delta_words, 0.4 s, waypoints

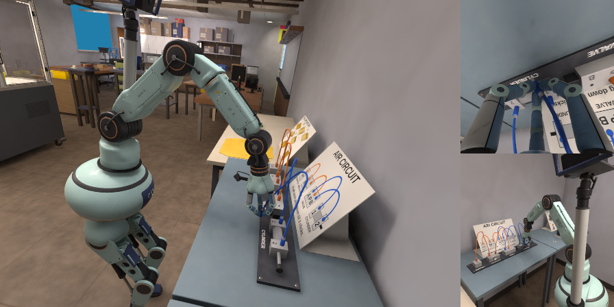R 155 486 619, 17 98 -8, 89 -12 44, 9, tips 0 -12 144, 12 6 145, -12 6 145. Base. Camera 572, 4 41 91, 100 -10 0

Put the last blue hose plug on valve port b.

R right 47 up 17 away 69 tipaway 8 tipright 9 close 9t500504498i485496493m514496493
